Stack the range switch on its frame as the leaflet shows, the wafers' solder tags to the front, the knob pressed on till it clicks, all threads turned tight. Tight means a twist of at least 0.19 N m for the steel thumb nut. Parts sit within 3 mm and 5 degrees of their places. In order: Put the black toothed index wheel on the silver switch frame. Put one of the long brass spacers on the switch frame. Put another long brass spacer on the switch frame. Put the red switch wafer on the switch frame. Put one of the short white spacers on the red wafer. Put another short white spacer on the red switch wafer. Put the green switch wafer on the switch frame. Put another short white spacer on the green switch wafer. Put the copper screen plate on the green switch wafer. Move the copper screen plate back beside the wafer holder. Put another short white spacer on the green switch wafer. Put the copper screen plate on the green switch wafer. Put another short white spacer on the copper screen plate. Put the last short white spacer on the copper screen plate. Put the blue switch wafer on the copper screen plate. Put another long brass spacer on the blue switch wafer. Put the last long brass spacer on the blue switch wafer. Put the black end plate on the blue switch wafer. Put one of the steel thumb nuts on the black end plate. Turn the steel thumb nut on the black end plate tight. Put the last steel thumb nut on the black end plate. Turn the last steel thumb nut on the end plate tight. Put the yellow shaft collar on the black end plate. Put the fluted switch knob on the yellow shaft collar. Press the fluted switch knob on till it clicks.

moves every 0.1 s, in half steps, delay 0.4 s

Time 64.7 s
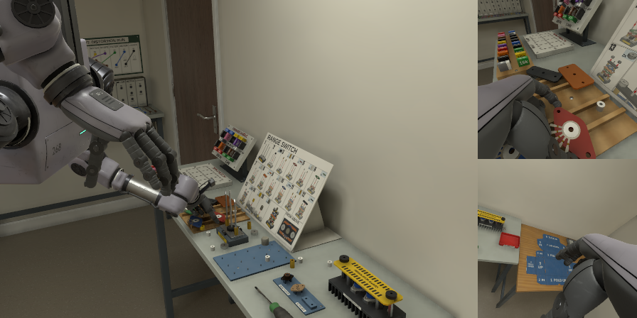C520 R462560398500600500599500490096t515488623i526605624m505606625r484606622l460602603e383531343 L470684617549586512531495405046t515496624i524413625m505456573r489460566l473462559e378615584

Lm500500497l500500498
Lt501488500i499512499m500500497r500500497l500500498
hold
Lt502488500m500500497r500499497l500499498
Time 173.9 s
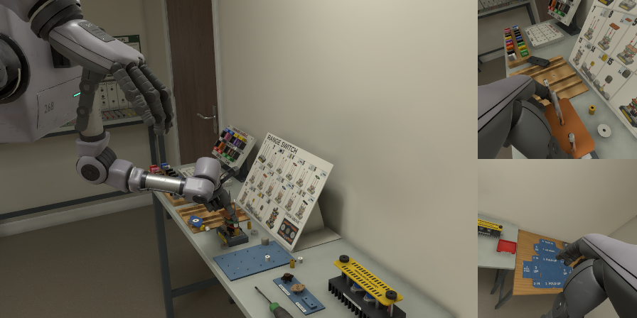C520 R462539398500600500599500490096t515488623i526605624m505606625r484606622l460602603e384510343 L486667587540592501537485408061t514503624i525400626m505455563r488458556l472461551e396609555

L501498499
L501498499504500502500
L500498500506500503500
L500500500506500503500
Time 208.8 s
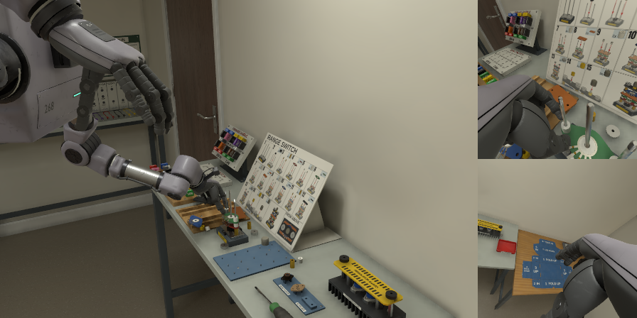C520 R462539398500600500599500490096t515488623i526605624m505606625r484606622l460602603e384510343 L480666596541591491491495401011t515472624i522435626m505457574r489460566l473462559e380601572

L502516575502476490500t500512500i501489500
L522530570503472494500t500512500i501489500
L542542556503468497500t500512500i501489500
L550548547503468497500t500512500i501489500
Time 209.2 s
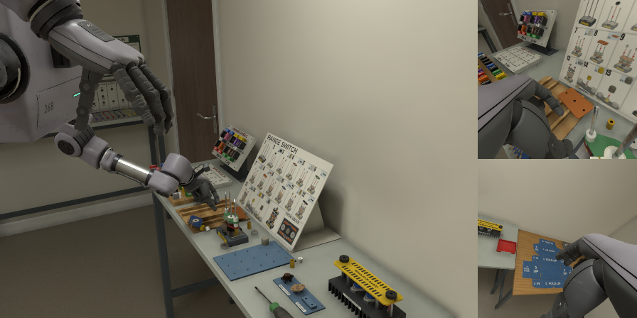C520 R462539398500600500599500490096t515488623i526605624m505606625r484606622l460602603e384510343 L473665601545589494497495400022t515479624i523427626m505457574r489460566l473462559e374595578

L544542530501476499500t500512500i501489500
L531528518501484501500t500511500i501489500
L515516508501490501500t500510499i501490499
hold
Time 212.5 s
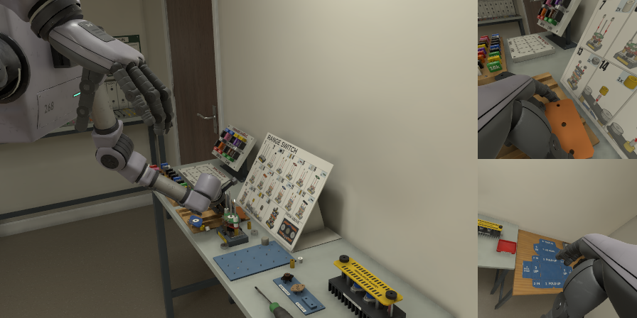C520 R462539398500600500599500490096t515488623i526605624m505606625r484606622l460602603e384510343 L489685623549586512530497405061t514506625i525403626m505456567r489460559l473462554e405605571

Ll500499499
Lm500499499r500499499
L500498500
L500484500
L500466500500498500500
L502444496
L503424489500498500500
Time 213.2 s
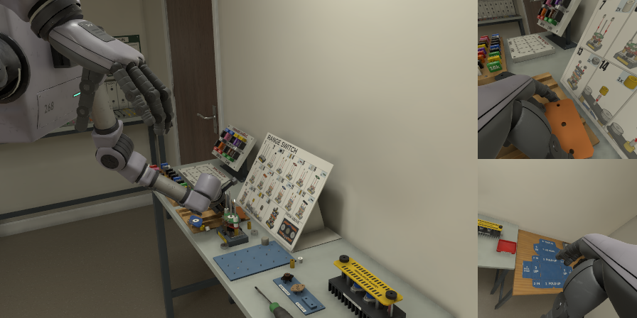C520 R462539398500600500599500490096t515488623i526605624m505606625r484606622l460602603e384510343 L489685623549586512530497405060t514504625i525403626m505455563r488458556l472460551e405605571

L502410476499496499500
L504400463497496500500
L503400451497494500500
L502408441497492500500
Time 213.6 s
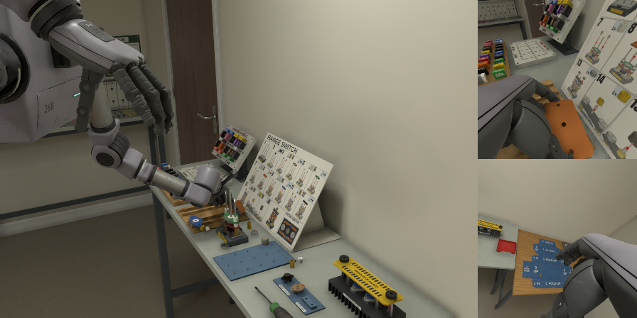C520 R462539398500600500599500490096t515488623i526605624m505606625r484606622l460602603e384510343 L489676622549586513531497405060t514504625i525403626m505455563r488458556l472460551e401604573

L494418429497490500500
L487428419499488499500
L476452410500486500500
L469472403501486501500
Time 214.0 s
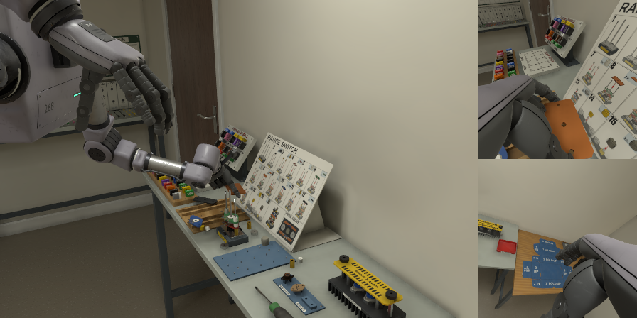C520 R462539399500600500599500490096t515488623i526605624m505606625r484606622l460602603e384510343 L489656614548586513535495406060t514504625i525403626m505455563r488458556l472460551e394601578

L466492400501488501500
L466508406503490500500
L474514428503492500500
L482512449
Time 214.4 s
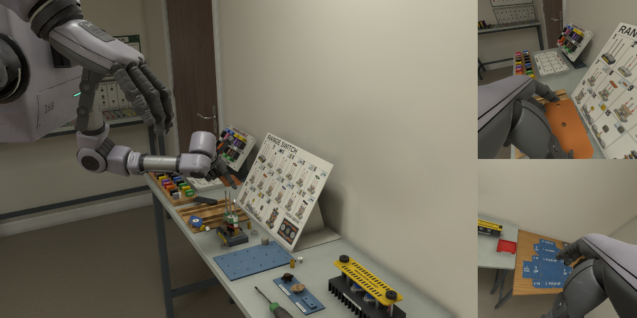C520 R462539398500600500599500490096t515488623i526605624m505606625r484606622l460602603e384510343 L485643596547587517543494410060t514504625i525403626m505455563r488458556l472460551e392605567

L492506474501498501500
hold
hold
hold
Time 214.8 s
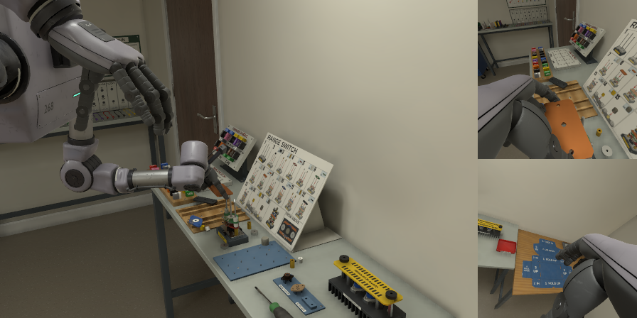C520 R462539398500600500599500490096t515488623i526605624m505606625r484606622l460602603e384510343 L478644579545587522549496413060t514504625i525403626m505455563r488458556l472460551e389610543

hold
hold
hold
hold
hold
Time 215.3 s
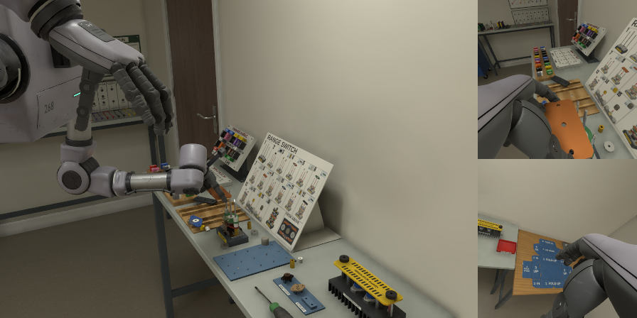C520 R462539398500600500599500490096t515488623i526605624m505606625r484606622l460602603e384510343 L478644577545587522550497413060t514504625i525403626m505455563r488458556l472460551e388610538

L511500514500500497500
L522502529502500496500
L531500539502500496500
L531502539500500494500
L527504532500500494500t503483502r500499500
L516510520
L508514509
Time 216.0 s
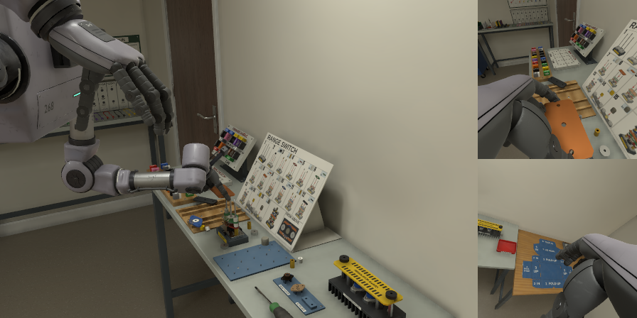C520 R462539399500600500599500490096t515488623i526605624m505606625r484606622l460602603e384510343 L481645581546586523549496413060t514504625i525403626m505455563r488458556l472460551e390610542

L503518503
L500522500
L499524499
L500522500
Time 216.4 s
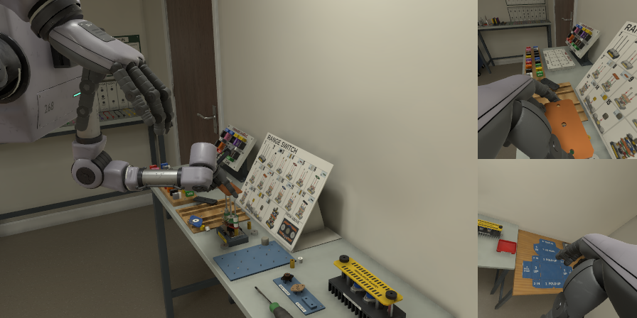C520 R462539398500600500599500490096t515488623i526605624m505606625r484606622l460602603e384510343 L486646586549584523549495413061t515504625i525403626m505455563r488457556l472460551e394610549

L500516500
L500508500
hold
hold
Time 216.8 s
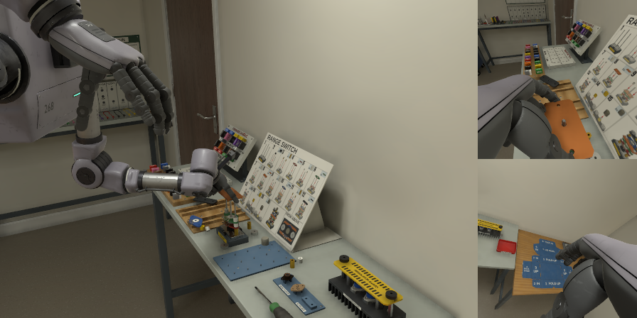C520 R462539398500600500599500490096t515488623i526605624m505606625r484606622l460602603e384510343 L486651587549584523549495413061t515504625i525403626m505455563r488457556l472460551e394610549

L500500500
L500502500t502485502i498517502
L500516500t502487502i499515502
L500534500t502489502i499513502
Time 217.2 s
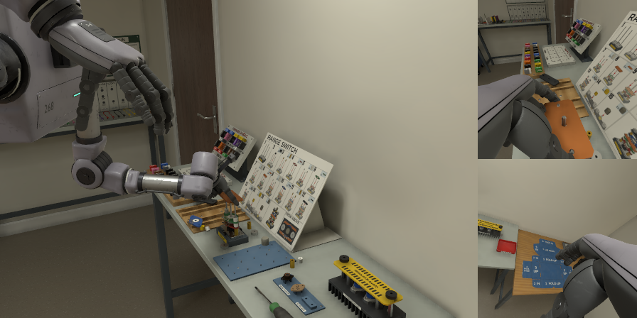C520 R462539398500600500599500490096t515488623i526605624m505606625r484606622l460602603e384510343 L486653587549584523549495413060t515504625i525403626m505455563r488457556l472460551e394610549

L500548500t502490501i499512501
L500552500i499511501
L500546500t501490502i499510501
L499534499t501490502i499509501
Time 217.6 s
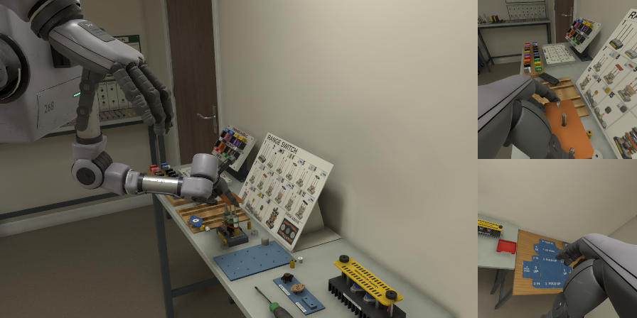C520 R462539398500600500599500490096t515488623i526605624m505606625r484606622l460602603e384510343 L486655587549584523549495413061t515505625i525403626m505455563r488457556l472460551e394610549

L499518499i499509501
L500506500t501491501i499508501
hold
hold
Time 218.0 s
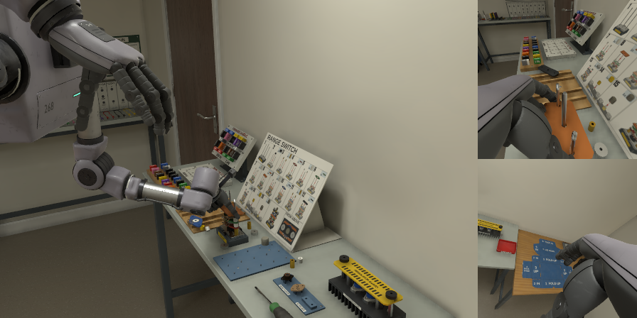C520 R462539398500600500599500490096t515488623i526605624m505606625r484606622l460602603e384510343 L486665587549584523549495413062t516506624i525404626m505455563r488457556l472460551e395610548

Lt500491502
L500500500t500494501i499506501
Lt500498500i500502500
Lt501500500i500499500
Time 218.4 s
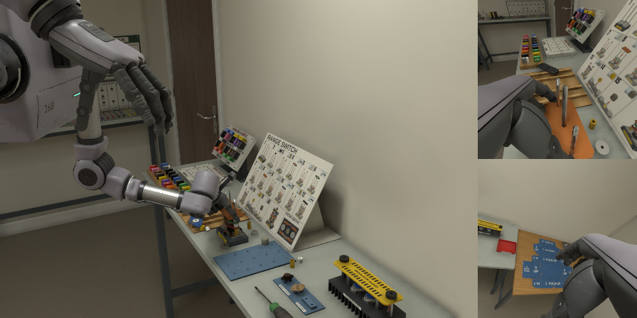C520 R462539398500600500599500490096t515488623i526605624m505606625r484606622l460602603e384510343 L486667587549584523549495413061t515505624i525404626m505455563r488457556l472460551e396610547

hold
Lt500501500i500499500
Lt500501500
Lt500503500i500498500
Lt500504499i500496499m500501503r500501503l500501502
Lm500501506r500501505l500502505
Lt499501500i500497500r500501505l501502506
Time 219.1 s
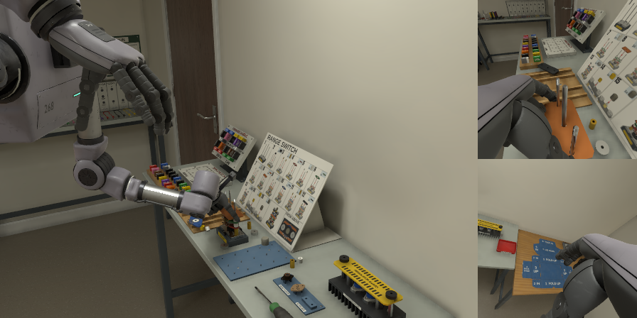C520 R462539398500600500599500490096t515488623i526605624m505606625r484606622l460602603e384510343 L486667587549584523549495413065t516508624i525401626m505455563r488457556l472460551e396610547

Lm500500506r500501505l500501505
Lm500500506r500501505l500500504
Lt500499500r500501504l500500502
Lr500501503
Lm500500501
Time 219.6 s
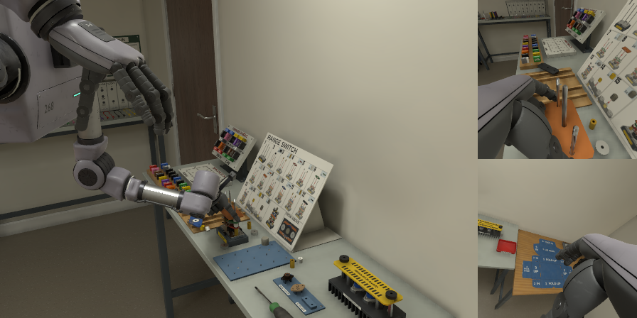C520 R462539398500600500599500490096t515488623i526605624m505606625r484606622l460602603e384510343 L486667587549584523549495413070t515512623i526396625m505456568r488458561l473462556e396610547

hold
Ll500500501
hold
hold
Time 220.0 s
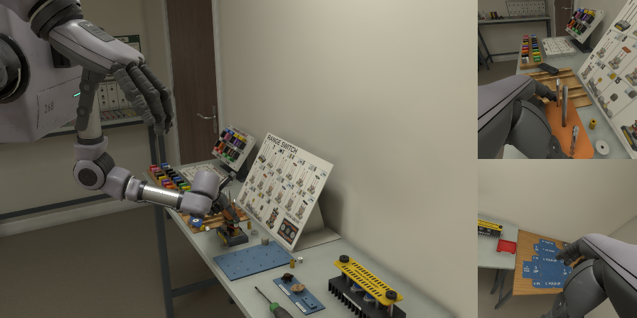C520 R462539398500600500599500490096t515488623i526605624m505606625r484606622l460602603e384510343 L486667587549584523549495413069t515510623i526396625m505456574r489460566l473462559e396610547

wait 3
L499498499
L494486497
L489474494
L487474495500502500500
L487480498500506503500
L484484507497514508500
L478484512495520513500t500494501i500503501
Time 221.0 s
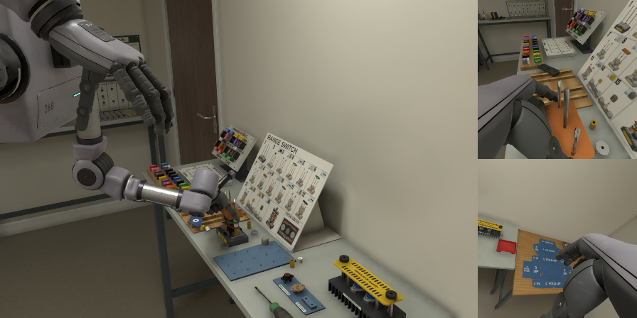C520 R462539398500600500599500490096t515488623i526605624m505606625r484606622l460602603e384510343 L485665586549584523549495413069t515510623i526396625m505456574r489460566l473462560e395610547

L474486513497526517500t500491501i499507500
L474488513498530518500t500488501i499510500
L476490515498532518500t500488500i499510499
L477490516498532518500t500489500i499509500
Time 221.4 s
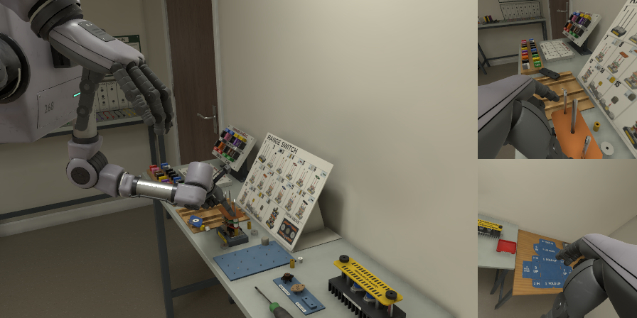C520 R462539398500600500599500490096t515488623i526605624m505606625r484606622l460602603e384510343 L482660586547587518543495410069t515510623i526397625m505456574r489460566l473462560e391610549

L477492516499532520500t500489500i499510500
L477496513501530518500t500489500i499511500
L480498514501532518500t500488500i499511500
L480498514502532520500t500490500i499511500
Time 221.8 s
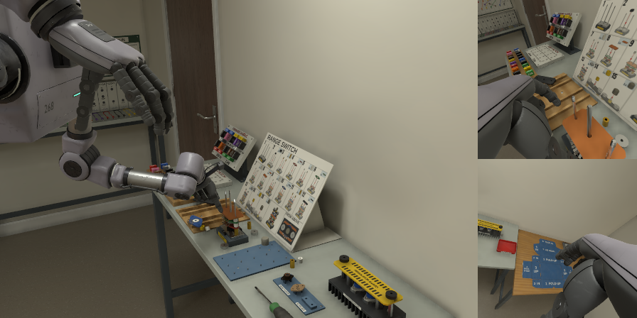C520 R462539398500600500599500490096t515488623i526605624m505606625r484606622l460602603e384510343 L477658589539592509526498403051t515498624i525407625m505456574r489460566l473462560e383607557

L483502514505532520500t500492500i499511500
L484506512507532519500t500493500i499511500
L488510511505532517500t500493500i500505500
L491514511507532516500t500498500i500505500
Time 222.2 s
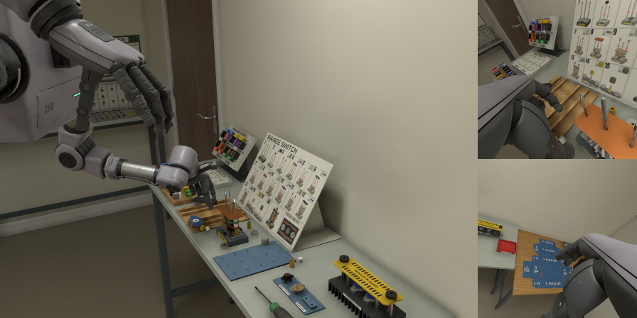C520 R462539398500600500599500490096t515488623i526605624m505606625r484606622l460602603e384510343 L471657592525597500500501400029t515483624i523422625m505456574r489460566l473462560e377602566

L493520510508532517500t500497500
L494524508509532516500t500498499i499505499r500500499l500500499
L498530510509532516500t500499500i500501500r500501500
L500534508510534513500t500499500i500501500r500501500
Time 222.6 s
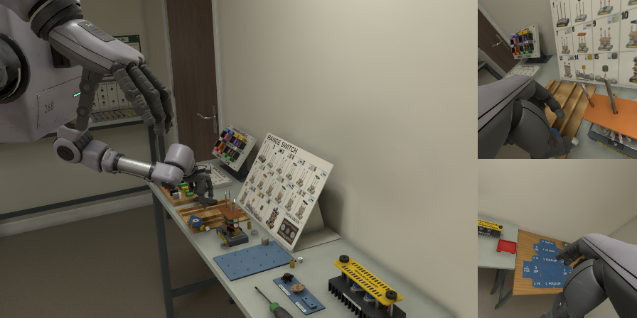C520 R462539399500600500599500490096t515488623i526605624m505606625r484606622l460602603e384510343 L467659594512599500476503403015t515474624i522432626m505456574r489460566l473462560e375599572

L503536506511534512500t501495499i500504499m500500498r500500499l500500499
L503540506511534512500t500499500i500501500m500500501r500499500l500500501
L505542506511534512500i500498500m500500501
L504538507511532509500r500500501
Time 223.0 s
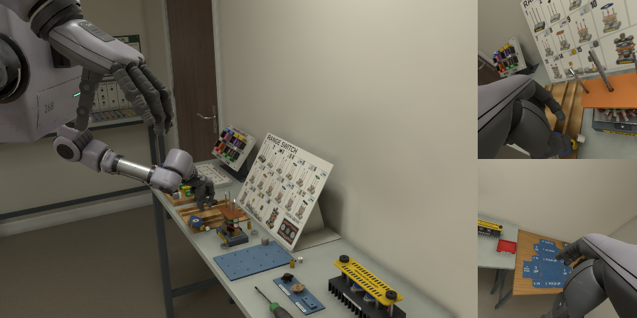C520 R462539398500600500599500490096t515488623i526605624m505606625r484606622l460602603e384510343 L466664596501600505456505411011t515472624i522436625m505456574r489460566l473462559e374598573

L501530504508524506500
L500520503506516503500t500501500
L501510501
L500504500
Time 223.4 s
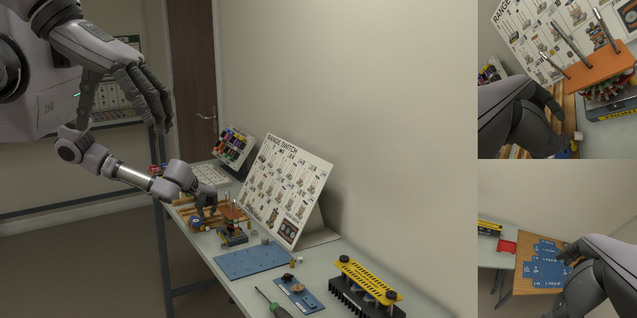C520 R462539398500600500599500490096t515488623i526605624m505606625r484606622l460602603e384510343 L467673598494599515432507427010t515471624i522436625m505456574r489460566l473462560e375599572

L500500500500500500500
hold
L500500500
L499502499504498499500
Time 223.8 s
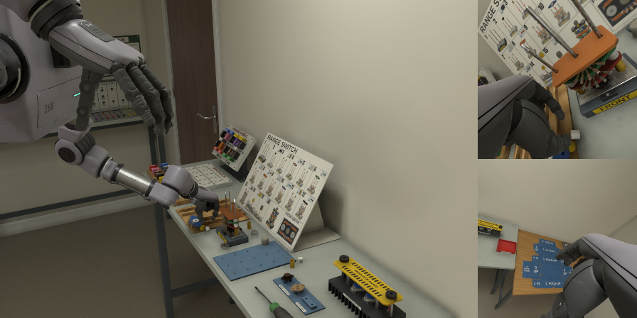C520 R462539398500600500599500490096t515488623i526605624m505606625r484606622l460602603e384510343 L467677599494598519425508435012t515472624i522435625m505456575r489460566l473462560e376600571

L497504500507494496500
L497506500509492495500
L499506501510492493500
L497506500512492492500
L497506497513492493500
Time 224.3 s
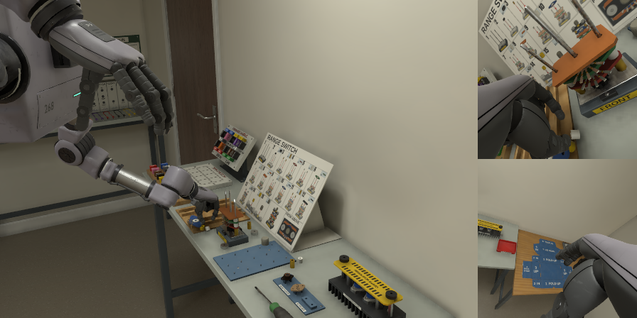C520 R462539398500600500599500490096t515488623i526605624m505606625r484606622l460602603e384510343 L467677599494598521425510434012t515472624i522435625m505456575r489460566l473462560e376600570

L499506499513492493500
L499506499511492495500
L496510501510492496500
L497514500507494496500
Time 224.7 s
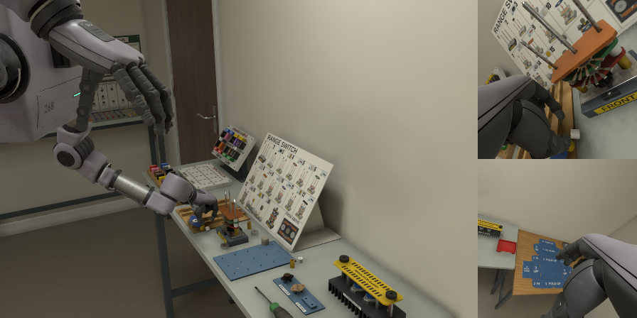C520 R462539398500600500599500490096t515488623i526605624m505606625r484606622l460602603e384510343 L466678599498596528430519431012t515472624i522435625m505456575r489460566l473462560e376601567

L499522499
L500526500501500499500
L500526500
L500520500
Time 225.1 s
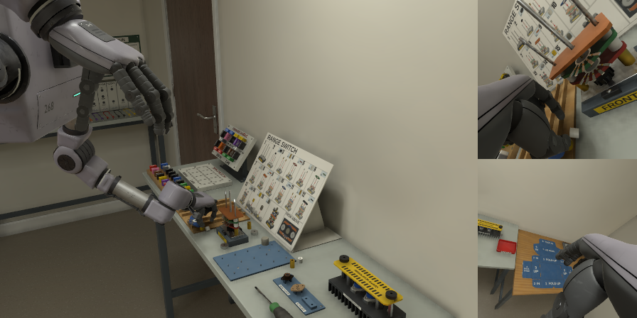C520 R462539398500600500599500490096t515488623i526605624m505606625r484606622l460602603e384510343 L466680600499593536435527429012t515472624i522435625m505456575r489460566l473462560e377603562

L501512499
Lt501500501
Lt502497501i500503501
hold
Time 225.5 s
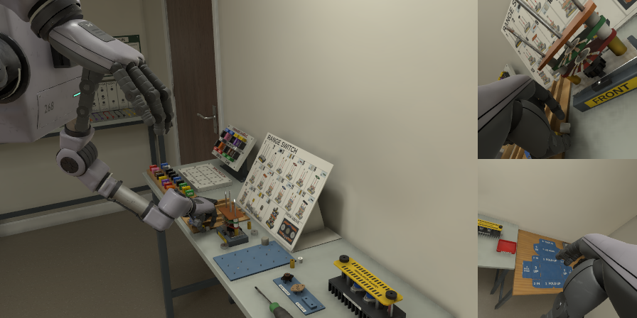C520 R462539398500600500599500490096t515488623i526605624m505606625r484606622l460602603e384510343 L466685599500593537435528429011t515472624i522435625m505456575r489460566l473462560e380605561

Lt502496500i499504500
Lt502496500i499506499
Lt502496500i499507499
hold
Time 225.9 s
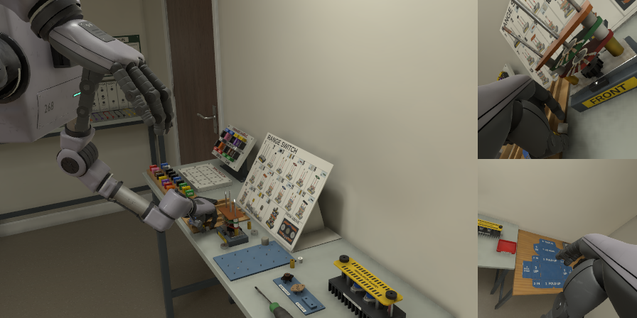C520 R462539398500600500599500490096t515488623i526605624m505606625r484606622l460602603e384510343 L466685599500593537435528429009t513470624i522436626m505456575r489460566l473462560e380605560

Lt502501500i500501500
Lt503496499i500504498m500500498r500500498l500500498
Lm500500497r500500497
Lt502495499i499505498m500500497l500500497
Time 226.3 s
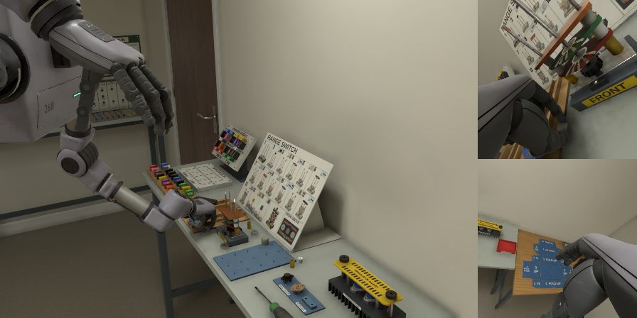C520 R462539398500600500599500490096t515488623i526605624m505606625r484606622l460602603e384510343 L466686599500593537435528429002t513466624i521442626m505456575r489460566l473462560e381605560

Lm500500497r500500497
Lm500500497r500500497l500500498
Lm500500497l500500498
Lm500500497r500499498l500500498
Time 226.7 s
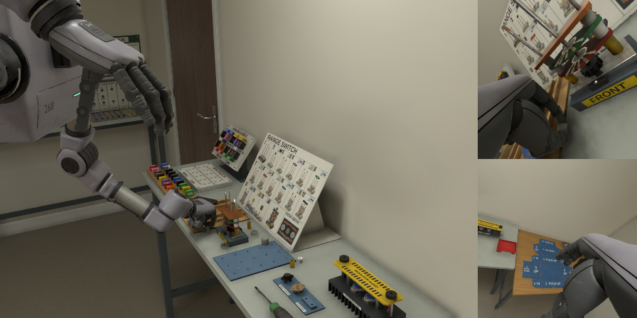C520 R462539398500600500599500490096t515488623i526605624m505606625r484606622l460602603e384510343 L466686599500593537435528429001t513466624i521443625m505456572r489460564l473462558e381605560

L499502501
L499490501m500500498r500499498l500499498
L499474501
L499464501i500503499
L500466500t501496499r500500501
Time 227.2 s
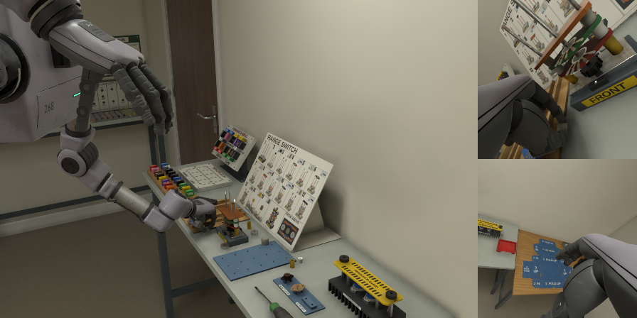C520 R462539398500600500599500490096t515488623i526605624m505606625r484606622l460602603e384510343 L466686599500593537435528429001t513465624i521443625m505456568r489459560l473462555e381605560

L500480500m500500501l500500501
Lt501497499
hold
hold
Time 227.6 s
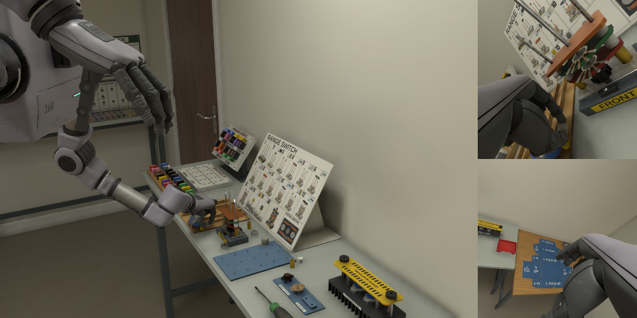C520 R462539398500600500599500490096t515488623i526605624m505606625r484606622l460602603e384510343 L466680599500593537436528429001t514466624i521442625m505456566r488459559l473461553e378604561

L490494493501504501500
L481486482500510503500
L467478471497518506500
L459468462496524507500
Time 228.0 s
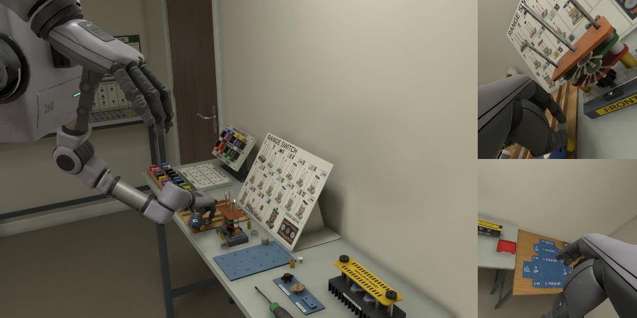C520 R462539398500600500599500490096t515488623i526605624m505606625r484606622l460602603e384510343 L466679599500593537435528429002t514466624i521442625m505456567r488459560l473461554e377603562

L450462453491526508500
L451460450490528510500
L453462450487526510500
L456466453484526509500
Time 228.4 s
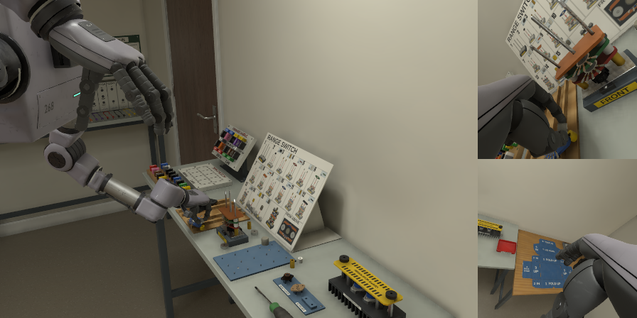C520 R462539398500600500599500490096t515488623i526605624m505606625r484606622l460602603e384510343 L461675595501593536428526435002t514466624i521442625m505456567r488459560l473461554e371601562

L463476455481524509500t500495499
L470484459480522511500i500504499
L477496461479520509500t500496499i500503499
L484508466476520509500
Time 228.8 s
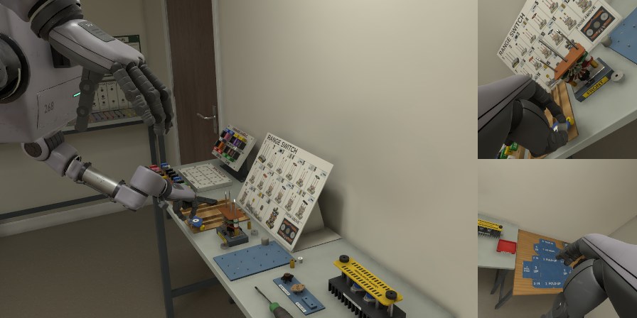C520 R462539398500600500599500490096t515488623i526605624m505606625r484606622l460602603e384510343 L450667584500596528416516449002t514466624i521442625m505456567r488459560l473461554e356593562

L492518471474520511500
L501526477474522511500
L508532485477522511500
L516534493477524511500
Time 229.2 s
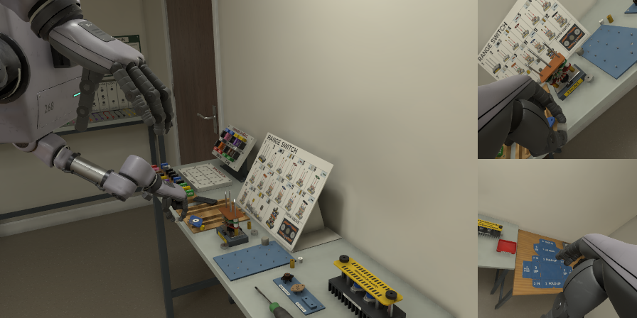C520 R462539398500600500599500490096t515488623i526605624m505606625r484606622l460602603e384510343 L444664575497599514408503462001t513465624i521442625m505456567r488459560l473461554e349586563

L525534506480526511500
L530530524486528511500i500504499
L536522538490532510500t502496499
L541514552494534508500m500500499r500500499l500500499
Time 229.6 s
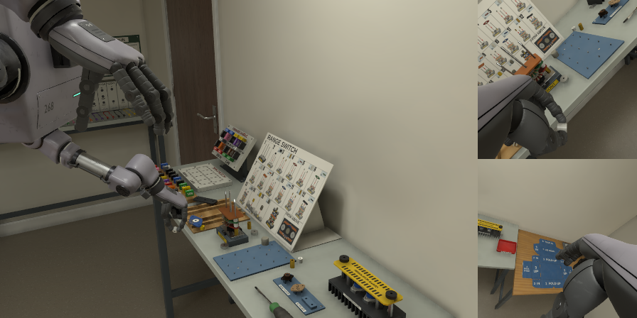C520 R462539398500600500599500490096t515488623i526605624m505606625r484606622l460602603e384510343 L444670570490599498403490478001t513465624i521442625m505456567r488459560l473461554e351585568

L542506568497532508500t501495499
L539504579495532510500
L533500593494528511500
L525498597491522508500
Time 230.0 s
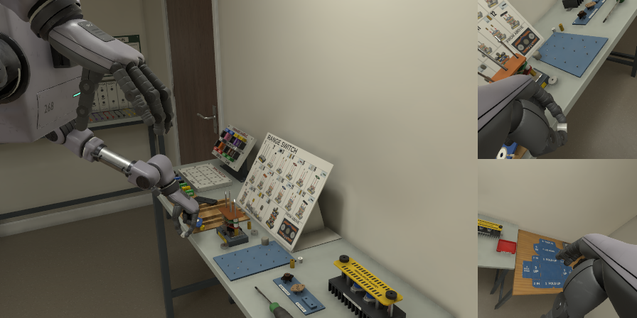C520 R462539398500600500599500490096t515488623i526605624m505606625r484606622l460602603e384510343 L451676576482598491402482501001t513465624i521442625m505456567r488459560l473461554e363586582

L514498597486512505500
L503498588481502504500
L498498576477492499500
L494498561475482494500
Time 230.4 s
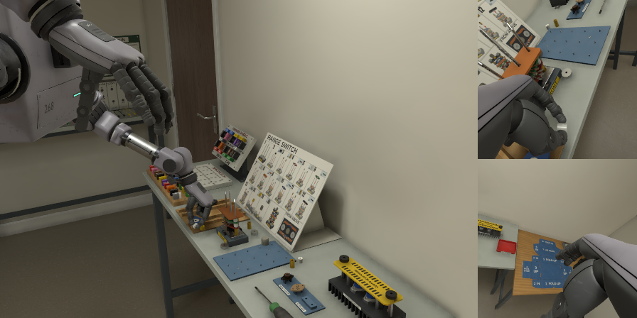C520 R462539398500600500599500490096t515488623i526605624m505606625r484606622l460602603e384510343 L458677593473596493406475523001t513465624i521442625m505456566r488459559l473461553e379581599

L492500546476474489500
L492502538479470487500t501497499
L495504532482470484500l500500501
L493504531485468484500m500500501r500500501
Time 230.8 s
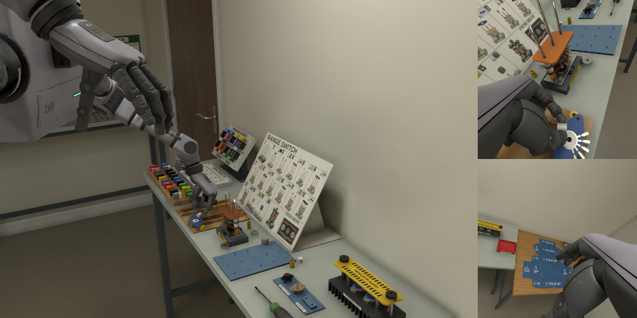C520 R462539399500600500599500490096t515488623i526605624m505606625r484606622l460602603e384510343 L459676611473594480406478526001t513465624i521442625m505456566r488459559l473461553e392573609

L493506531488466484500i500503499
L491508531489464486500
L491508531492464486500
L489506529496468487500
